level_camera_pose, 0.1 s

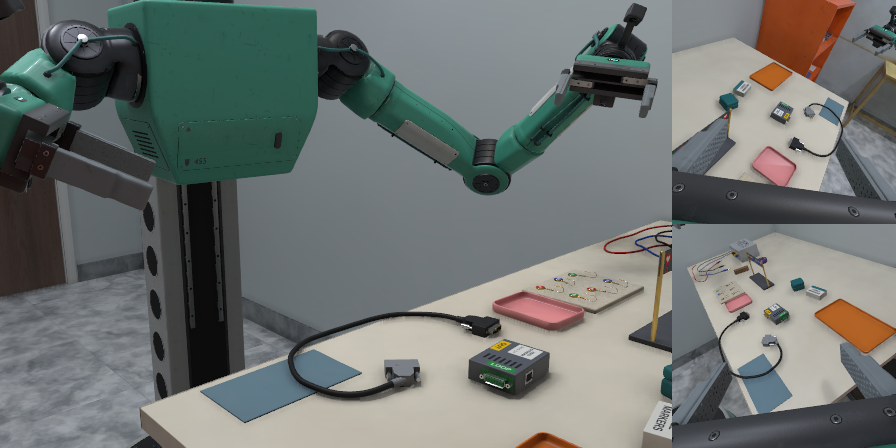R -172 87 548, 87 44 23, 25 3 -97, 110. L 399 47 986, -44 38 -82, -90 -14 42, 110. Camera 346, 0 23 97, 100 1 0
R457522387587544523525503403110 L600512496456538418410486542110

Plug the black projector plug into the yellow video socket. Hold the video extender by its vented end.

R457522387587544523525503403105 L600512496456538418410486542099
